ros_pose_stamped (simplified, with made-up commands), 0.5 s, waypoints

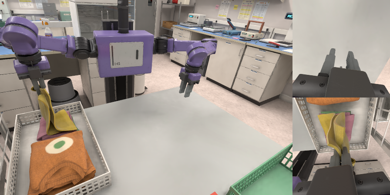R 428 -408 1005, -15 -1 -99, 25 -97 -3, 7. L 449 217 916, -7 -6 -100, -98 -16 8, 30. Base. Camera 1072 -247 1319, -80 32 -51, 35 94 5
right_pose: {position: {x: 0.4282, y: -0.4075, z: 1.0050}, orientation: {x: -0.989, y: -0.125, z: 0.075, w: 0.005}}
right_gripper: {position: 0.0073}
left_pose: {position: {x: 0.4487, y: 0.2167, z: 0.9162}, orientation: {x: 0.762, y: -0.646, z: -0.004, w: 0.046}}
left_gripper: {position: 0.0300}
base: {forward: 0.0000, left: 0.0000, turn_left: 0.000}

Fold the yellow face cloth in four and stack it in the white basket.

right_pose: {position: {x: 0.4281, y: -0.4402, z: 0.9598}, orientation: {x: -0.992, y: -0.106, z: 0.051, w: -0.052}}
right_gripper: {position: 0.0002}
left_pose: {position: {x: 0.4486, y: 0.2167, z: 0.9162}, orientation: {x: 0.762, y: -0.646, z: -0.004, w: 0.046}}
